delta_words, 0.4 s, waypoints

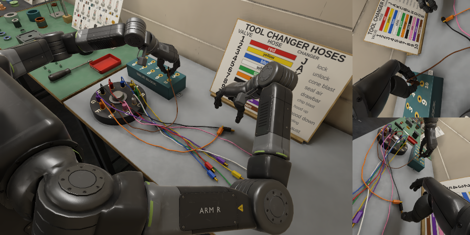R 177 527 520, 0 100 1, -60 -1 80, 73, tips 15 4 124, 23 91 125, 6 93 125, -10 40 66, -21 39 60. L -28 526 752, 0 95 31, -100 2 -7, 7, tips 15 -34 124, 25 -54 126, 6 -57 125, -10 -43 56, -22 -42 51. Base. Camera 645, 0 73 68, 100 0 0

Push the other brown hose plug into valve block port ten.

R right 0 close 36t500519500i500481500m500480500r500500500l500500500 L down 9 away 2 tipnear 2 tipright 2 close 7t501489496i497506498m500506497r500501500l500500500 B500500500
